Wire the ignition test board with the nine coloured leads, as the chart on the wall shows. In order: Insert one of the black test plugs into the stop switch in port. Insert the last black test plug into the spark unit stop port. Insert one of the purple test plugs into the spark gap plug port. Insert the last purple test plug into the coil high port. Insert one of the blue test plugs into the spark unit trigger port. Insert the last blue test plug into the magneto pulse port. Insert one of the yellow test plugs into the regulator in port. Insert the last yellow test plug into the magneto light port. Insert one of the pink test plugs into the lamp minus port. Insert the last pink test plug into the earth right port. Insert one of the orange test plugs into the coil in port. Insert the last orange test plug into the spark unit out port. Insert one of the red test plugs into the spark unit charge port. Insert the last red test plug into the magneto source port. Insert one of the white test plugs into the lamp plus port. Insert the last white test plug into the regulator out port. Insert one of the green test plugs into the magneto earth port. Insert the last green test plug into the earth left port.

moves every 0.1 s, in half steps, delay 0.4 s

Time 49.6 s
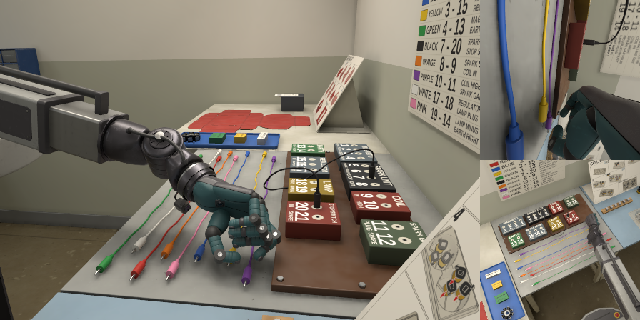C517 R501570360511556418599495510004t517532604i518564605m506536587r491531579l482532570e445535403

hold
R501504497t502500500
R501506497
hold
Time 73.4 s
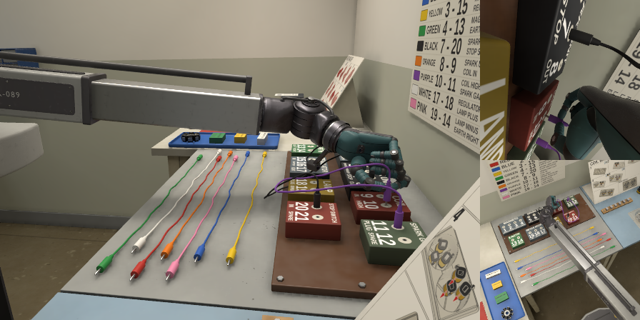C517 R563557395502538408600502503000t517537604i521556603m507532571r492529565l483530558e509532438

R501504497
R500508496504500498500
R500514496506500499500
R502518495
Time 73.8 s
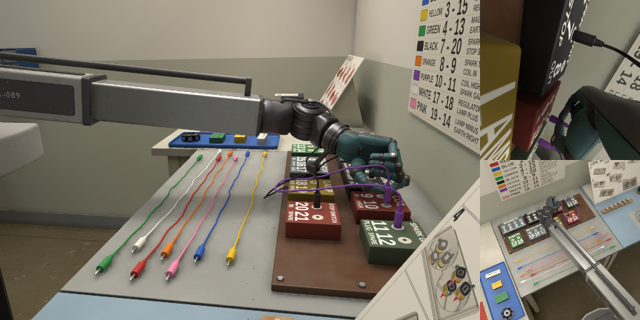C517 R563557395502538408600502503000t517537605i519556603m507532570r492529564l483531557e509532438

R503522497
R503522497
hold
hold
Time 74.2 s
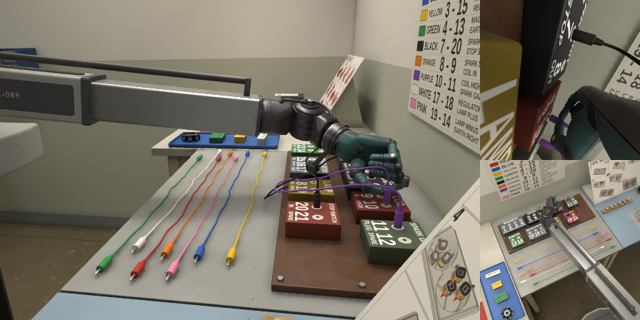C517 R562558395502540408600501503000t517537605i519556603m507532570r492529564l483531557e509532437

hold
R501508497t504518486i503484488
R499504498t504517487i503485489
R499498498t504515488i503486490
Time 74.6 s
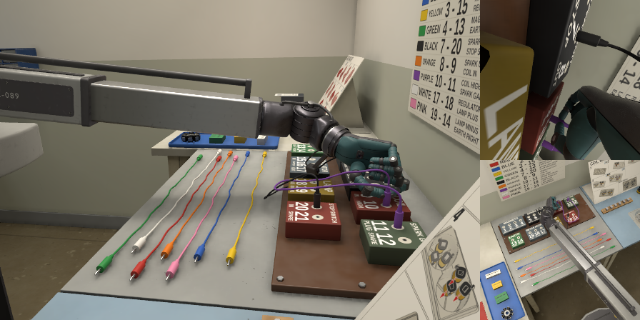C517 R563559395502541409600501503000t517537605i519556603m507532570r492529564l483531557e509533437

R499494498t504515489i503487491
R499494498t503514490i502488492
hold
Rt502513490
Ri502489493
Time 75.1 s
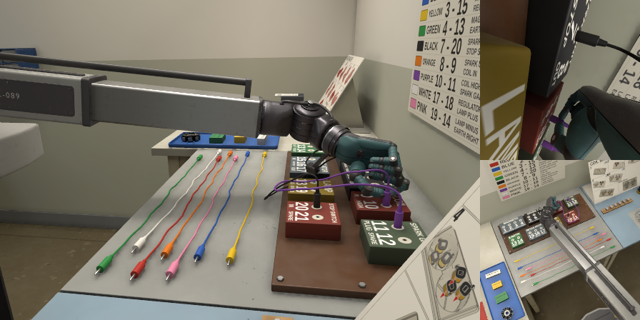C517 R562559395502541409600502503000t518537605i519556603m507532570r492529564l483531557e509533437

Rt501510493i501491495
Rt500504498i500497499l501500500
R499500498t500499500i501500500r500501500l500500499
R499500498i500501500r500500501l500500501
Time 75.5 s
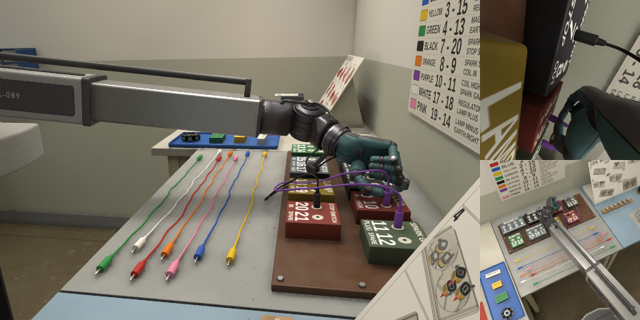C517 R562559395502541409600502503000t519537605i520556603m507532570r492529564l483531557e508532437

Rt500499500i500501500r500499500l500500501
Rt500499500i500501500r500499500
Rt500496500i500503501r500500499
R499500498t500493501i499508502m500501505r500500503l500500504
Rt500494499i499510501m500502509
Rt499498499i499506500m500502509r499501509l500501509
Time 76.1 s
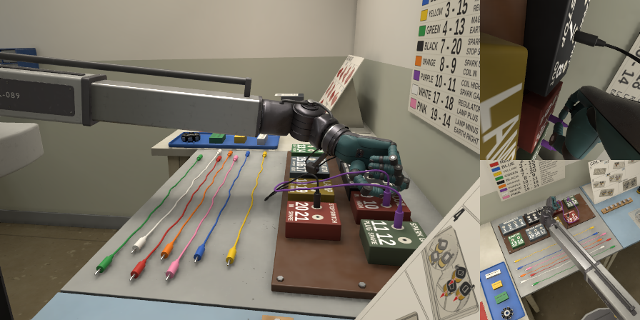C517 R562559395502541409600502503000t518536605i519557604m507532570r492529565l482531557e508533437

Ri499501500m499503508l500500505
R496488502m499502507l500500506
R489466509m499501506r500501503l500500504
R480442518r500501503l500501505
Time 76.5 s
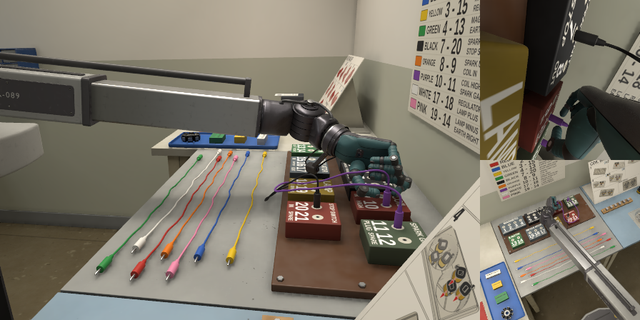C517 R562559395502541409600502503006t518529605i519566605m507534577r492529568l482531560e508533437

R475426522502500499500r500501503l500501502
R471432533508502498500m500501501l500501502
R468452550517502499500
R464476565526502499500
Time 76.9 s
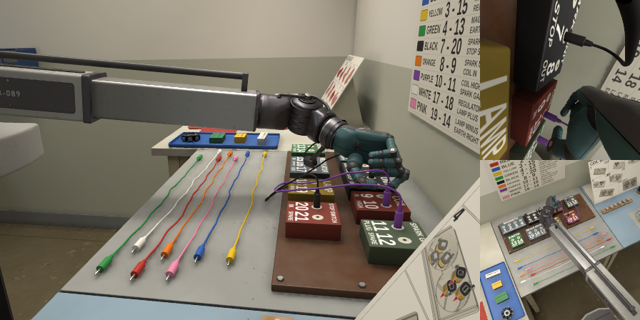C517 R561556396502541409600502503006t518530604i518566605m506536584r492530575l482531567e507530438

R460498576532504498500
R457508584537504499500
R456512586539504498500
R455514584539504498500
